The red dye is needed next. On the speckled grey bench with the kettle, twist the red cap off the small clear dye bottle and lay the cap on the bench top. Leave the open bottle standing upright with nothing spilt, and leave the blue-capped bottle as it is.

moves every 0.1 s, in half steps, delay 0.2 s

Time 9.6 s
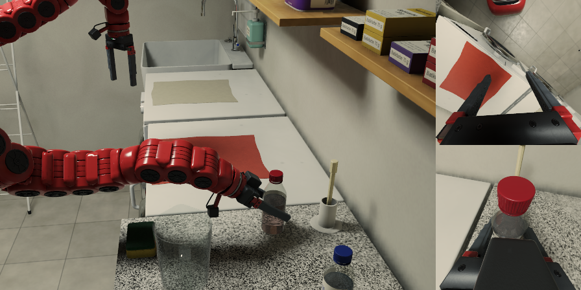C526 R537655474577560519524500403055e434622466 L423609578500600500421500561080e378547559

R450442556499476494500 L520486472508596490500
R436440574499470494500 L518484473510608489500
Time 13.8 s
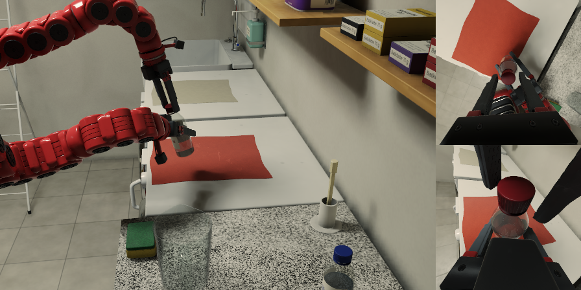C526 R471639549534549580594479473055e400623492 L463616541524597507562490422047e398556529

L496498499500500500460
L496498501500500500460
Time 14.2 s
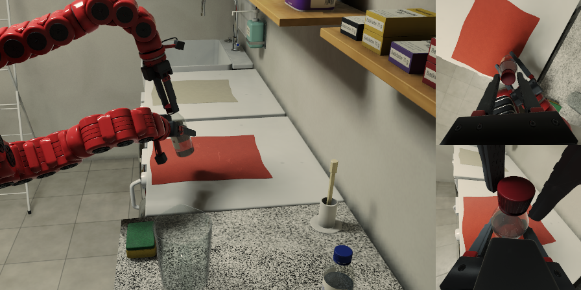C526 R471639549534549580594479473055e400623492 L463617541524597507562490422031e398555528

hold
hold
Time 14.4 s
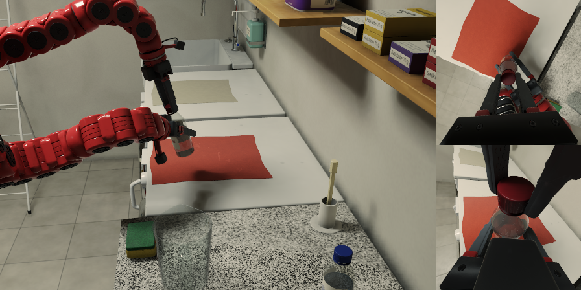C526 R471639549534549580594479473055e400623492 L463617541524597506562490422030e398555528

L496498499495482497500
L496498499491460496500
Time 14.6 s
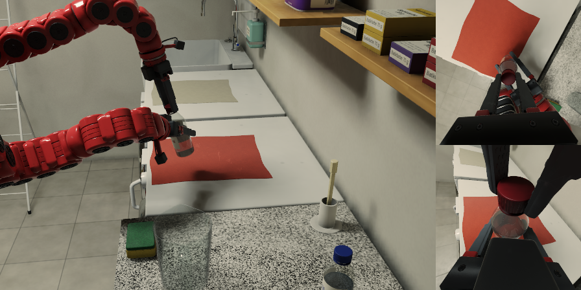C526 R471639549534549580594479473055e400623492 L463617541524597507562490422030e398555528

L496496499484434496500
L498496499480414495500
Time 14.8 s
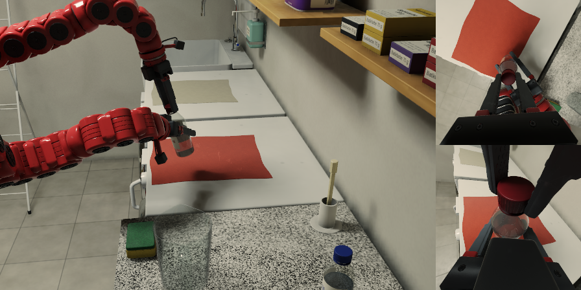C526 R471639549534549581594479474055e401623492 L463617541524597506566489426030e398557528

L496496499475398492500
L496498499473388492500
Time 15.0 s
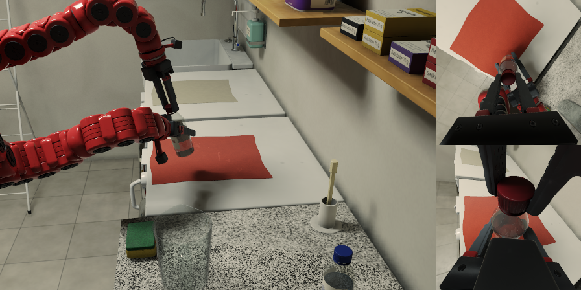C526 R471639549534549580594479474055e401623492 L463616541523597507585483449030e399557527

L496498501473382492500
L496496499471382493500
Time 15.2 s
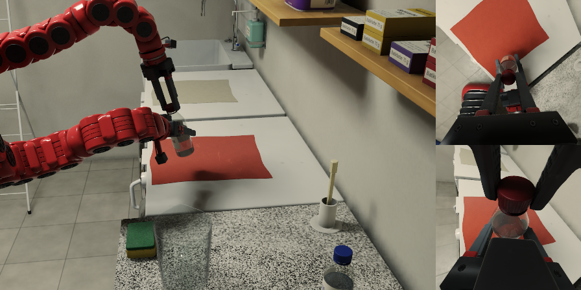C526 R471639549535549580594478473055e400623492 L463616541524597506596478484030e399560526

L498496499473382490500
L496496499473382492500e507488480
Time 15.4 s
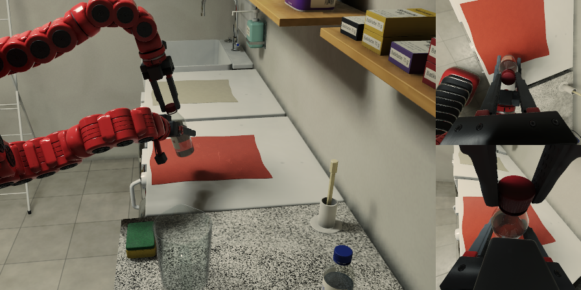C526 R471639549534549580594479473055e400623492 L463616541523597507596476513030e400560525

L496496501473382492500
L496496501471380493500e503472479
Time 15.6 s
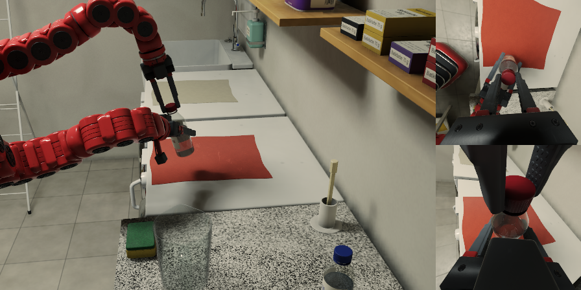C526 R471639549534548580594479473055e400623492 L463616541523597507583477550030e401560523

L496498501471380491500
L496496501473382492500e502470491
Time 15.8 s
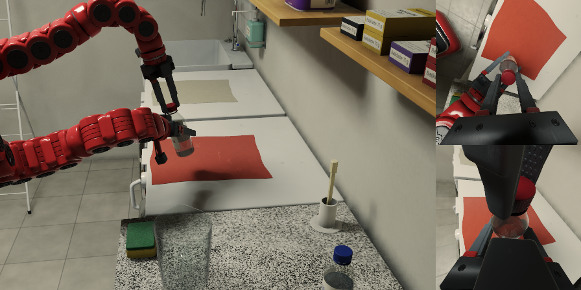C526 R471639549534549580594479473055e400622492 L463616541523597506550483585030e401558521

L496496499473382492500
L496496499473382492500e502488500
